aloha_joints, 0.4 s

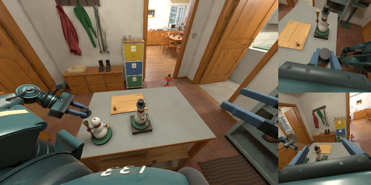R joints 18 49 -3 138 -96 45 -7, 409 -123 419, 54 84 -7, 84 -55 -2, 110. L joints 100 129 -106 119 -51 67 -76, 258 420 233, 45 -62 -64, -81 -58 0, 32. Torso joints 476. Base. Camera 106 39 596, 70 35 -62, 45 -89 0
[1.740, 2.252, -1.855, 2.071, -0.897, 1.164, -1.327, 0.29, 0.313, 0.860, -0.048, 2.411, -1.676, 0.778, -0.117, 1.00, 0.476, 0.000, 0.000, 0.000]

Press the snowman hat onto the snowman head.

[1.744, 2.330, -1.896, 2.032, -0.890, 1.278, -1.487, 0.00, 0.305, 0.859, -0.047, 2.412, -1.677, 0.775, -0.123, 1.00, 0.478, 0.000, 0.000, 0.000]
